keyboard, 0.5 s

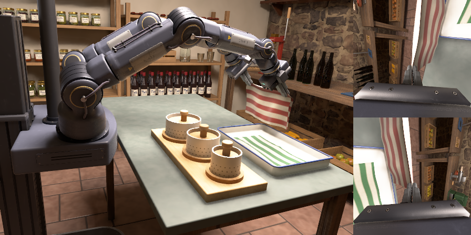R 428 215 1046, 62 73 29, 66 -68 31, 2. L 337 214 1241, 61 74 29, -66 68 -32, 2. Base. Camera 417, 1 31 95, 100 -5 0

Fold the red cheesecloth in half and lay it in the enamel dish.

R> d1 s2 z3 L> d1 s2 x1 B -2 -113 -2.4
